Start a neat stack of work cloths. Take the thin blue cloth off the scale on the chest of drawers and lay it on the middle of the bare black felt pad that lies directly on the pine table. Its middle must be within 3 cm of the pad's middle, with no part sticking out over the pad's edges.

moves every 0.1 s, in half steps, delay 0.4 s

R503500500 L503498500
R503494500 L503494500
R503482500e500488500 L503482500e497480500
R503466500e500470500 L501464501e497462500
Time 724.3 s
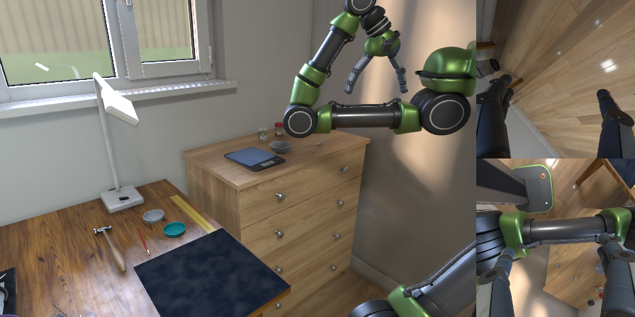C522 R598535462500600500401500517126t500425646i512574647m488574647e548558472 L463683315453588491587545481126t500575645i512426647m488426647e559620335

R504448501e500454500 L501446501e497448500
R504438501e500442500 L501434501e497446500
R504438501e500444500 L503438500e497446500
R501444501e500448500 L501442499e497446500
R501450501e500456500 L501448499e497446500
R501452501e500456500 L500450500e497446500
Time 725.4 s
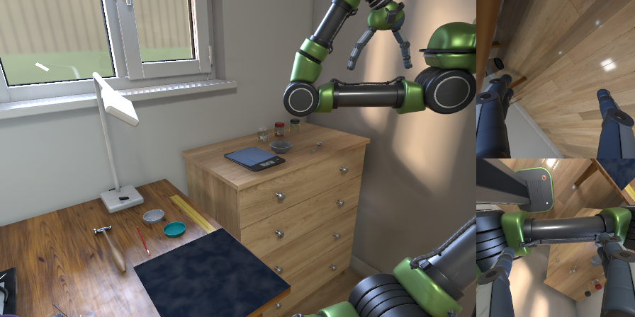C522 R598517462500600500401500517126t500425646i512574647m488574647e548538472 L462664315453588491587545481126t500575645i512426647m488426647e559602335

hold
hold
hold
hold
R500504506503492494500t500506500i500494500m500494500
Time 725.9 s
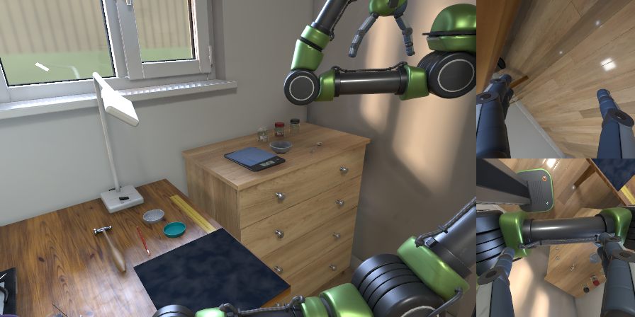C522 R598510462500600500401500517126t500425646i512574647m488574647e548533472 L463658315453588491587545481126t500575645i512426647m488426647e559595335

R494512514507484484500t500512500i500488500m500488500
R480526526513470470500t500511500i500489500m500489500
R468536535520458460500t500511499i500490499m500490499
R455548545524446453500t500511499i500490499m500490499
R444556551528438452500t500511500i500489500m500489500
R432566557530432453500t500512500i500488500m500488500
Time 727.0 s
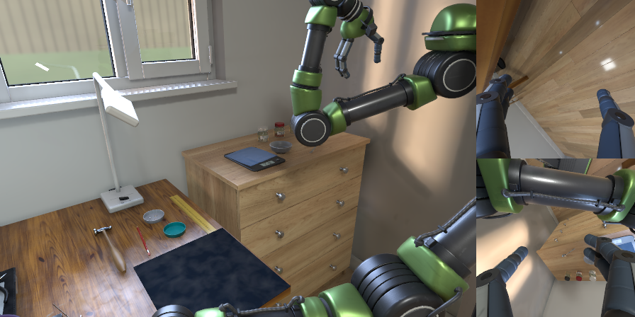C522 R588522473531591526410537478084t500449646i512550647m488550647e554563455 L462658315453588491587545481126t500575645i512426647m488426647e559595335

R406596564500442483500t500503500i500498500m500498500
R407596563493446487500t500511497i500491498m500491498
R407596563487450493500t500502500i500498500m500498500
R407596563483456494500t500510498i500492499m500492499
R407598563477460497500t500499501i500499501m500499501
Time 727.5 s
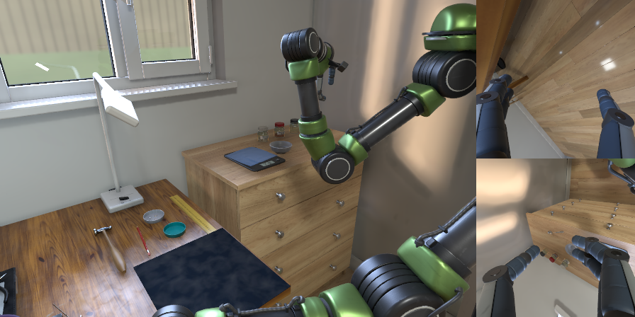C522 R567540488532578555442561446046t500468646i512531647m488531647e570588449 L463658315453588491587545481126t500575645i512426647m488426647e559595335

R407598560472462500500t500506499i500495499m500495499
R407598560467466504500t500497502i500501501m500501501
R407598560463470506500t500497501
R407598560456474507500
R408598558452478509500
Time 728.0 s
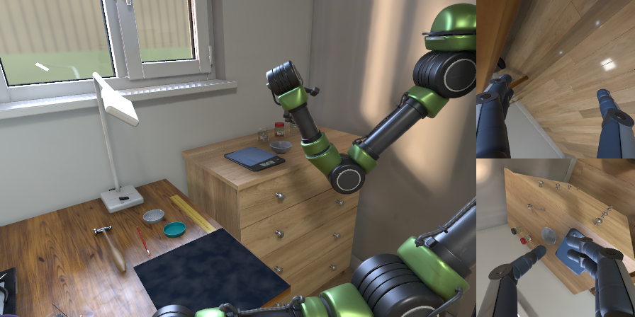C522 R545562501518581556471559425030t500477644i512524646m488524646e580598455 L463658315453588491587545481126t500575645i512426647m488426647e559595335

R414594556445484510500
R422588553445488510500
R441566543452494512500
R461546528463498509500
R480522517479500507500
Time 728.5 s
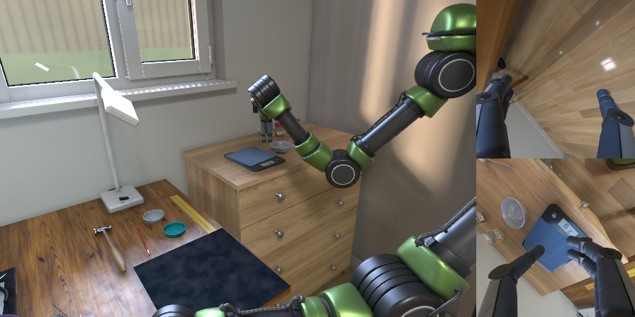C522 R524585512506594533489533406034t500474646i512525647m488525647e580597465 L463658315453588491587545481126t500575645i512426647m488426647e559595335

hold
hold
hold
hold
hold
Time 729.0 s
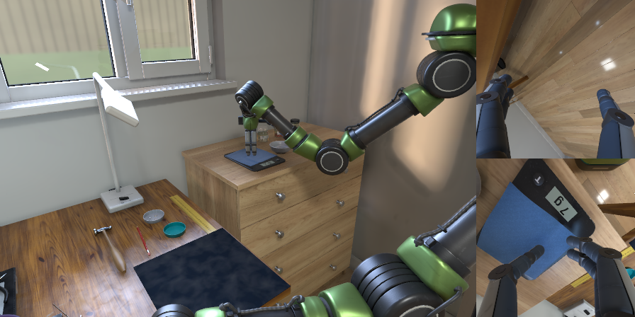C522 R511600519501600501493501400034t500474646i512525647m488525647e577592476 L463658315453588491587545481126t500575645i512426647m488426647e559595335

hold
R503496500
hold
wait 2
R503502500
R501512499
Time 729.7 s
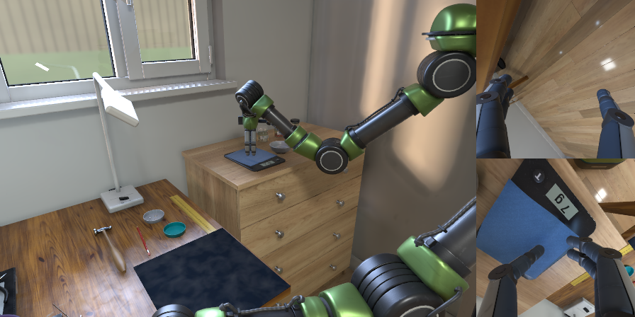C522 R511600520500600500493500400034t500474646i512525647m488525647e577592477 L463658315453588491587545481126t500575645i512426647m488426647e559595335

R500524497
R500532494
R500534494499500499500
R501528496
R501522499
R503516500
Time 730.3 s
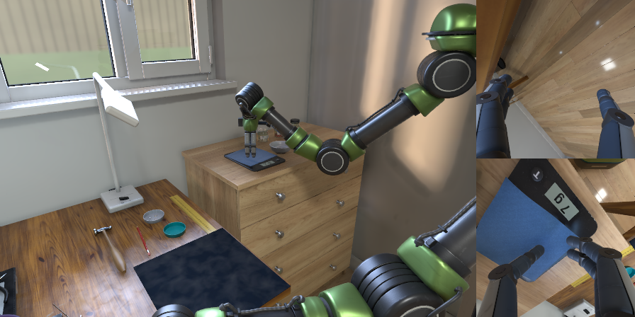C522 R511602519500600500493500400034t500474646i512525647m488525647e578592476 L463658315453588491587545481126t500575645i512426647m488426647e559595335

R503510500
R503508500
R503506500
R503506500
R503508500
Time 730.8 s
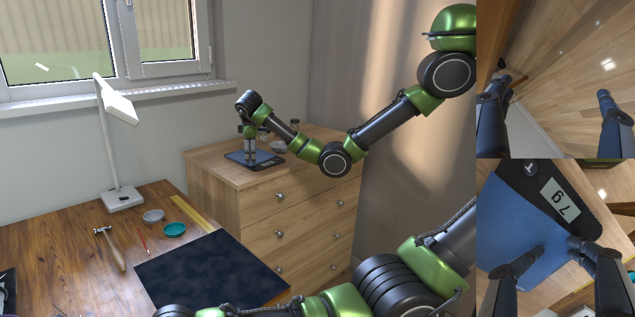C522 R511608519501600499493500400034t500474646i512525647m488525647e580594475 L463658315453588491587545481126t500575645i512426647m488426647e559595335

hold
R501506501
hold
Ri500501500
hold
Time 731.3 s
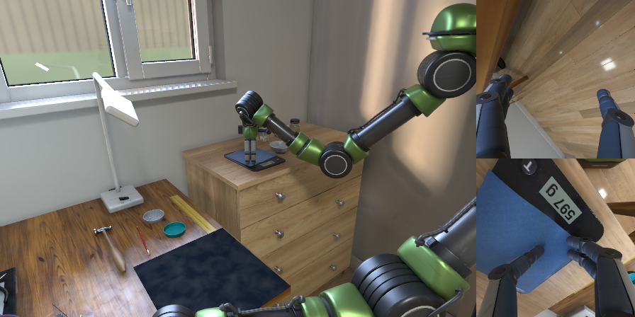C522 R511609519500600500493500400034t500474645i512525647m488525647e580595475 L463658315453588491587545481126t500575645i512426647m488426647e559595335

hold
Rt500505500i500495500m500495500
hold
Rt500505500m500495500
R503504500t500504500i500495500m500495500
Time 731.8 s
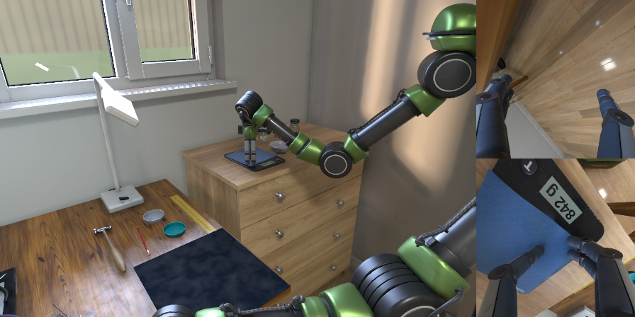C522 R511609519500600499493499400034t500474645i512525646m488525647e580595475 L463658315453588491587545481126t500575645i512426647m488426647e559595335

Rt500504500m500496500
Rt500504500i500496500m500496500
R503506500t500504500i500496500m500496500
Rt500504500i500496500m500496500
Rt500504501i500496501m500496501
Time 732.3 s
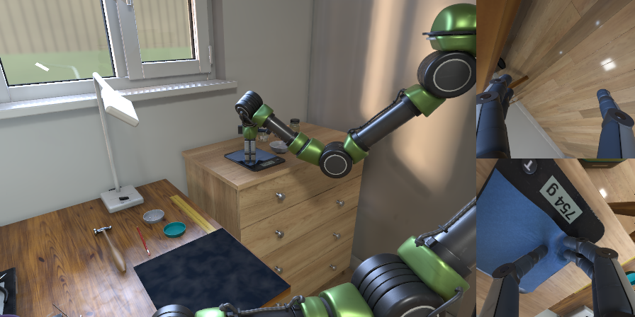C522 R510609519500600500493500400022t500480645i512519646m488519646e580595475 L463658315453588491587545481126t500575645i512426647m488426647e559595335

Rt500503501i500496501m500496501
Rt500504500i500496500m500496500
R503506500t500505500i500495500m500495500
Rt500505500i500495500m500495500
Rt500504500i500496500m500496500
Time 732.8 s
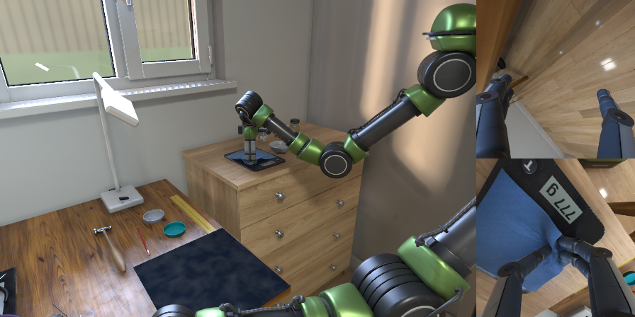C522 R511609519500600500493500400010t500486645i512513646m488513646e580595475 L463657315453588491587545481126t500575645i512426647m488426647e559595335

Rt500504500i500495500m500496500
Rt500504500i500496500m500496500
Rt500500501i500495500m500495500
Ri500494500m500494500
R503506500t500507497i500495498m500495498
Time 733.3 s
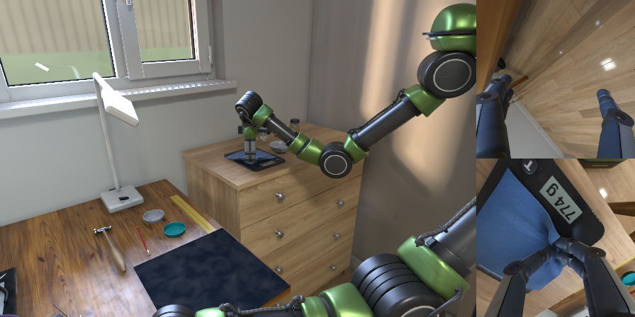C522 R511609519500600500493500400000t500493645i512506646m488506646e580595475 L463658315453588491587545481126t500575645i512426647m488426647e559595335

Rt500517491i500488493m500488493
Rt500527485i500481489m500481489
Rt500528483i500479488m500479488 L501498501
R503504500
Rt500526484
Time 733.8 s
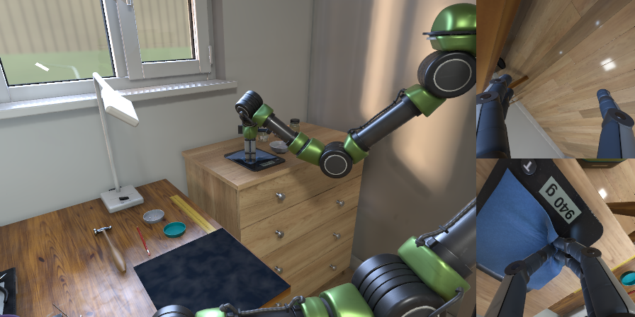C522 R510608518500600500493500400000t500492646i512504647m488504647e580595475 L463658315453588491587545481126t500575645i512426647m488426647e559595335

hold
hold
R503484500501500504500
R503464497504498507500
R501430493510496513500
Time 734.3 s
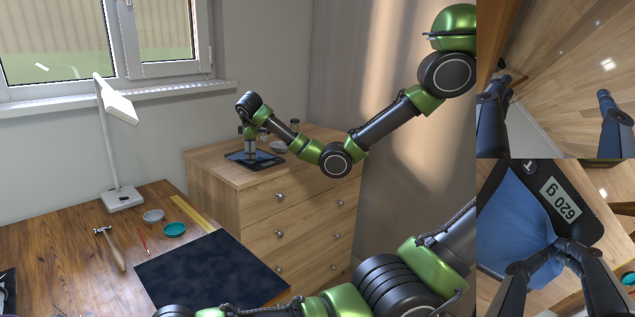C522 R510609519500600500493500400000t500494645i512504646m488504646e580595475 L463658315453588491587545481126t500575645i512426647m488426647e559595335

R499402484516496515500
R494382477520494517500
R491374469523490511500
R486376460524488504500
R480380452525486500500
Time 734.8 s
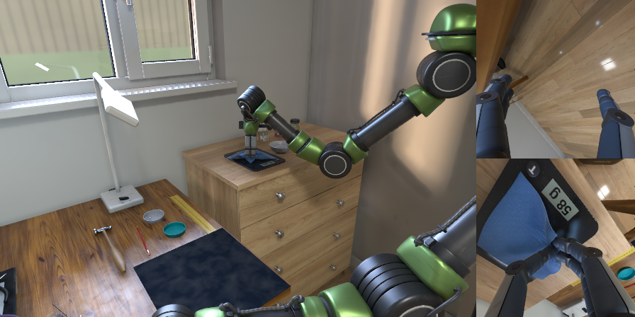C522 R510601518495600503494503400000t500494645i512504646m488504646e580595475 L462658315453588491587545481126t500575645i512426647m488426647e559595335

R476396439528482494500
R471414429532478490500
R470442425535476490500
R471462429534476491500
R477482444527480493500
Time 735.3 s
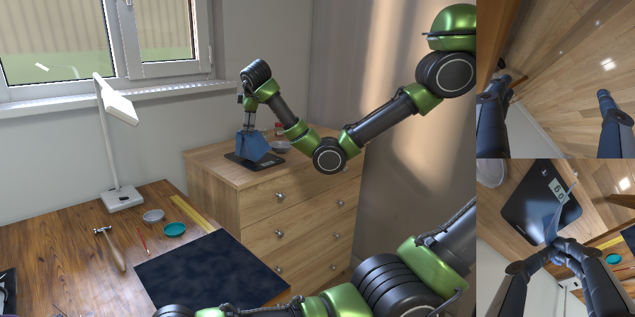C522 R507575511488597520502520402000t500494645i512504647m488504646e572588470 L463658315453588491587545481126t500575645i512426647m488426647e559595335

R484492459520484494500
R491498477
hold
R501498499501498501500
hold
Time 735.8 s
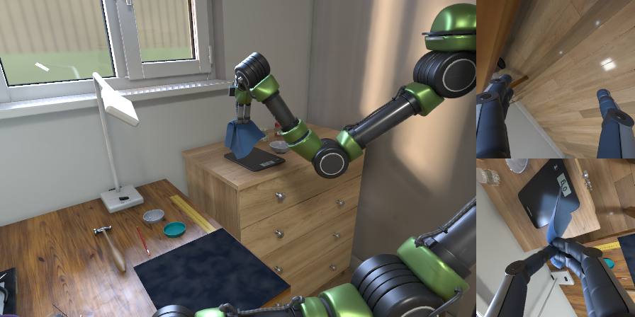C522 R501564496489591541520542411000t500495645i512504646m488504646e567585457 L462658315453588491587545481126t500575645i512426647m488426647e559595335

hold
hold
hold
hold
hold
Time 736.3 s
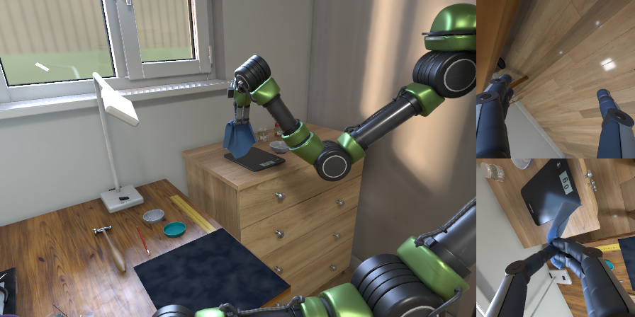C522 R500564494488589544523545414000t500495645i512504646m488504646e568586454 L463658315453588491587545481126t500575645i512426647m488426647e559595335

hold
hold
hold
hold
hold
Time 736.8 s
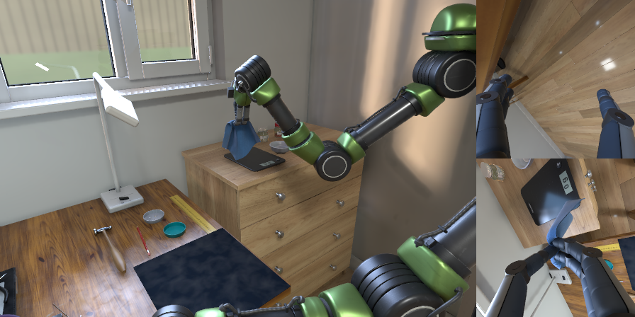C522 R500564494488589544523545414000t500495645i512504646m488504646e568586454 L463658315453588491587545481126t500575645i512426647m488426647e559595335

hold
hold
hold
hold
hold
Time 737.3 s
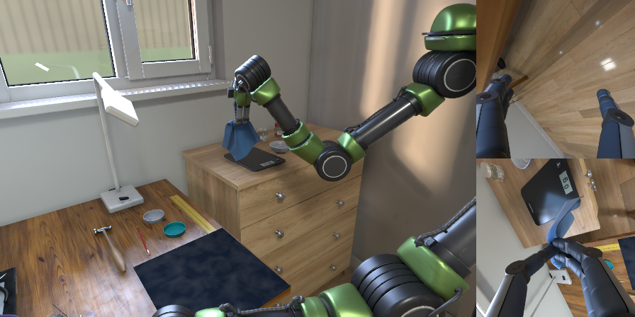C522 R500564494488589544523545414000t500495645i512504646m488504646e568586454 L463658315453588491587545481126t500575645i512426647m488426647e559595335

hold
hold
hold
hold
hold
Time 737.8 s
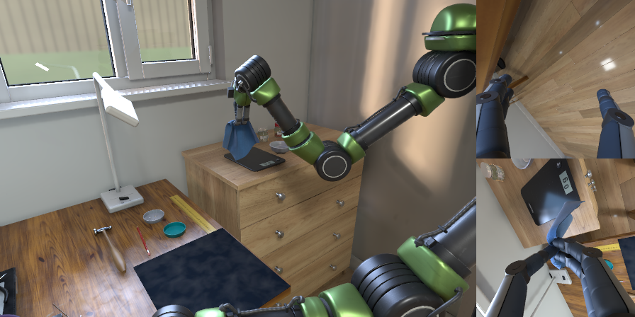C522 R500564494488589544523545414000t500495645i512504646m488504646e568586454 L463658315453588491587545481126t500575645i512426647m488426647e559595335

hold
hold
hold
hold
hold
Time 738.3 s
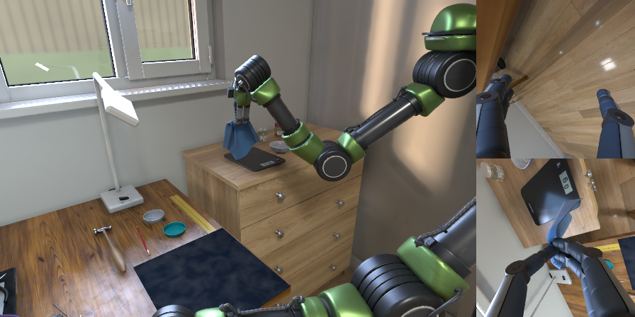C522 R500564494488589544523545414000t500495645i512504646m488504646e568586454 L463658315453588491587545481126t500575645i512426647m488426647e559595335

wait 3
R496500487500494500500
R487502470501486501500
R476502442504476501500
R466504421506466503500
R459504403506460503500
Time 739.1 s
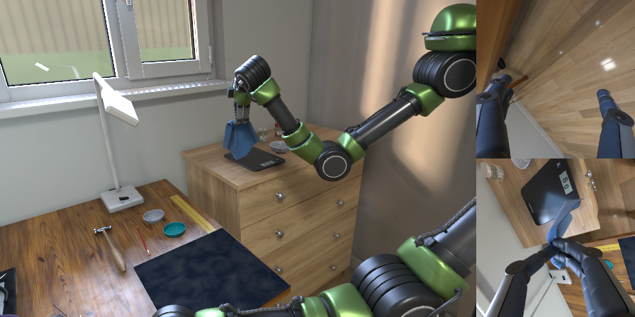C522 R500564494488589544523545414000t500495645i512504646m488504646e568586454 L463658315453588491587545481126t500575645i512426647m488426647e559595335

R456506397507456504500
R456508394507456504500
R456510394506456506500
R454512396506456506500
R453514394504454504500
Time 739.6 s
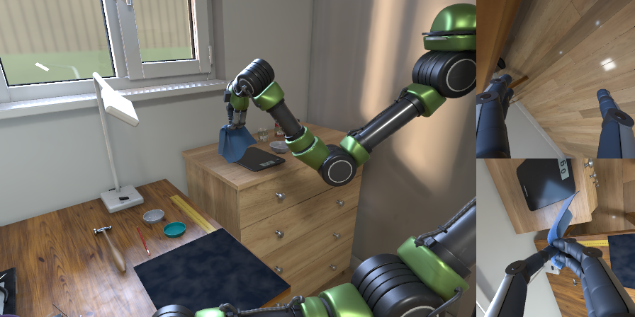C522 R494565481479588543538548421000t500495645i512504646m488504646e570588448 L463658315453588491587545481126t500575645i512426647m488426647e559595335

R451518393503454506500
R450520391504454507500
R450526391503456508500
R449530393503456508500
R450538394501458507500
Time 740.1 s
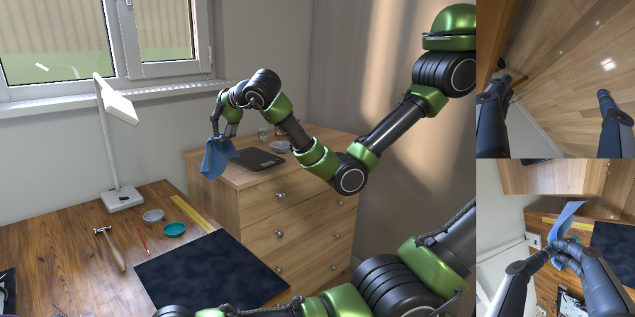C522 R483567457463585538560553440000t500495645i512504646m488504646e574591438 L463658315453588491587545481126t500575645i512426647m488426647e559595335

R450544397501460507500
R450558403501466507500
R452570410500470506500
R457584418501474504500
R464592425500478503500
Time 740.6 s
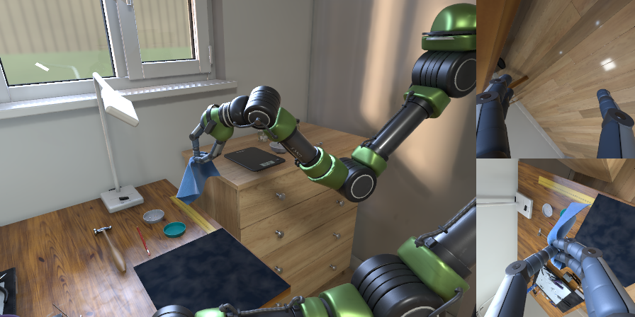C522 R471573432448582525574558464000t500495645i512504646m488504646e577592433 L463658315453588491587545481126t500575645i512426647m488426647e559595335

R479596434499482501500
R496594442499486499500
R520588457499490496500
R542580472497494492500
R555574484497496489500
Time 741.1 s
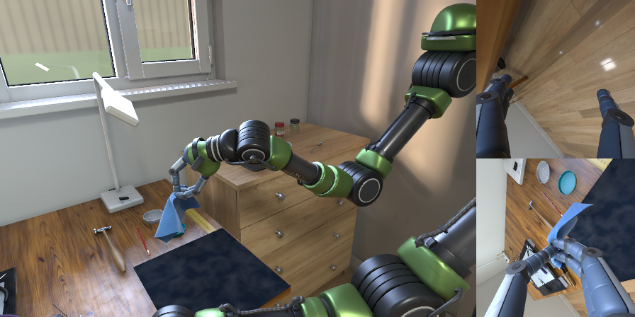C522 R461589412441580514578560482000t500495645i512504646m488504646e580594429 L462658315453588491587545481126t500575645i512426647m488426647e559595335

R558568490497498489500
R555562493497500489500
R552558493499500487500
R548554494497500486500
R545550494499500487500
